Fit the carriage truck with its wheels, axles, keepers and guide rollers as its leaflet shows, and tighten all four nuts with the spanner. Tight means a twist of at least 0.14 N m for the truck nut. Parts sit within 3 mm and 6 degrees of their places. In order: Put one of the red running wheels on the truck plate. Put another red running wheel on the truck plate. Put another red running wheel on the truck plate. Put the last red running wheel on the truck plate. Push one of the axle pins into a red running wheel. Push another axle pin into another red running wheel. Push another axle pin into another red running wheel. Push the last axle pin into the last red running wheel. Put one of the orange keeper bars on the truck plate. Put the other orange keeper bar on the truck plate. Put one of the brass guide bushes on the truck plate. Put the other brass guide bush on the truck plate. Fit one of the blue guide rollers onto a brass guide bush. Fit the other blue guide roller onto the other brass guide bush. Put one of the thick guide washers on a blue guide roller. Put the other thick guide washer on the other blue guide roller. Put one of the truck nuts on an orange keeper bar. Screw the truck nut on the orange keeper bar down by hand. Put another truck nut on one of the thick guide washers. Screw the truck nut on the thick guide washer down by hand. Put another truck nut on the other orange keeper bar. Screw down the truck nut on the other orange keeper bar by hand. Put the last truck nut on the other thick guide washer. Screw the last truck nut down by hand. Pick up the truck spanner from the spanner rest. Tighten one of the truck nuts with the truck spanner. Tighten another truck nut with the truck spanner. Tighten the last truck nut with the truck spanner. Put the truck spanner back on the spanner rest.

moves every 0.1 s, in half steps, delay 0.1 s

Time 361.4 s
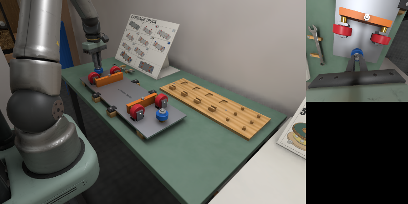C533 R433597477500600500432500426012e435491399

R500502500500552500500
R500500500500536500500
R500500500500522500500
hold
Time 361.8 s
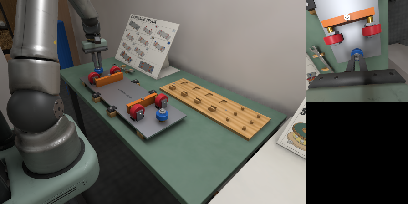C533 R433597477500600500413500450012e432491399

hold
R500500500500500500510
hold
hold
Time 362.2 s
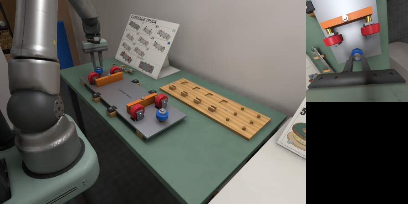C533 R434597477500600500413500451022e432491399

hold
R500500500500494500500
R500500500500464500500
R500500500500432500500
R500500500500410500500
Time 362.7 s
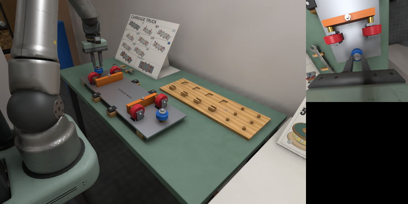C533 R433597477500600500424500435022e434491399

R500502500500398500500e533502501
R500502500500394500500
R503500500500392500500
R500500500499392499500
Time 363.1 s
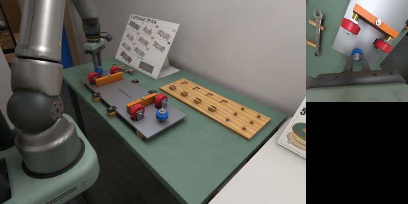C533 R434597477500600500492500400022e441491399

R500500500499392499500
R500500500500392500500
R500500500500392500500
R500500500499392501500
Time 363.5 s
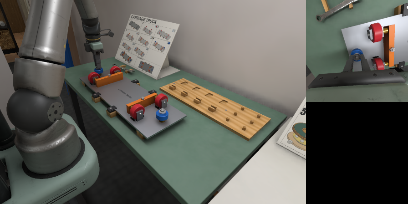C533 R434597477500600500569500428022e447492400

R500500500499392501500
R500500500500392500500e537510502
R500500500500392500500
R500500500500392500500
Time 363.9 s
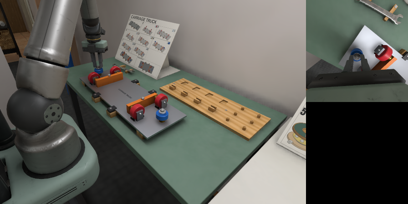C533 R433597477500600500600500503022e455494400

R500500500500392500500
R500500500500392500500
R500502500500392500500
R500500500500392500500e540520505
